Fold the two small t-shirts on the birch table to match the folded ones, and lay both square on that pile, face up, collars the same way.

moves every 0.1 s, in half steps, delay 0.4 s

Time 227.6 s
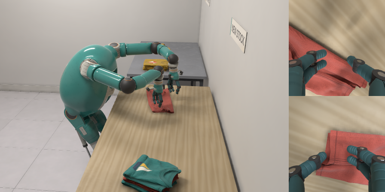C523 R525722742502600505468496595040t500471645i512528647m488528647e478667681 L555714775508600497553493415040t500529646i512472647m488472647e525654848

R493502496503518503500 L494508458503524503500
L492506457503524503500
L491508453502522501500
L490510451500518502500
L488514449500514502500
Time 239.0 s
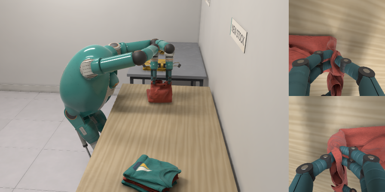C523 R519697783500598479496521598001t500492645i512511646m488509646e494636725 L545697783501597475503475403001t500503644i512485646m488485645e522651869

R496514559491500498500e486494579 L498514560492500500500
R497516556493500498500e485498576 L498516558492500500500
R498520550494500499500 L497520554494500501500
R499524546492500500500 L497524548494500501500
R498524542492500500500 L498524544494500499500
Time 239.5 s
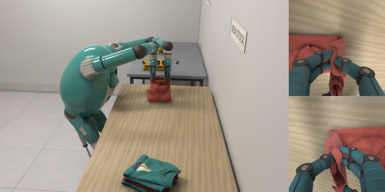C523 R518698799500596471496529596001t500492645i512511646m488509646e493633744 L545698799501595469504469405001t500503644i512485646m488485645e516652884

R497526538494500499500 L497528540494500499500
R498528533493500498500 L498530533494500499500
R499530529493498498500 L499530529494500499500
R498530525494498499500 L498530525494500501500
R499530521494500499500 L499528521494502501500
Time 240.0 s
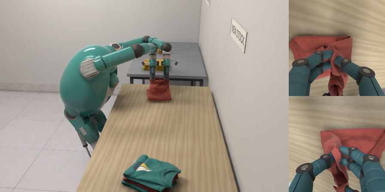C523 R517704813501593464497536593001t500492645i512511646m488509646e488639766 L544705813501593462504462407001t500503644i512485646m488485645e505654901

R500530516494500499500 L500528516494502499500
R499528513494500499500 L499528515496500499500
R498526511 L498528511496500499500
R500524508496500499500 L500526508496500499500
R499524504496500499500 L499524506496500501500
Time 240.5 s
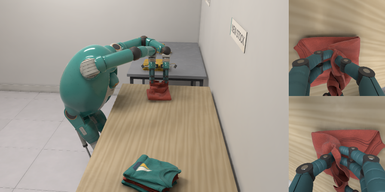C523 R517712819502591459496541591001t500492645i512511646m488509646e485645775 L544712819501591458503458409001t500503644i512485646m488485645e501655906

R499522504496500501500 L499522504496500501500
R500518502496500501500 L500518502
R500516502 L500516502498500500500
R500514500498500499500 L500514500
R500508500
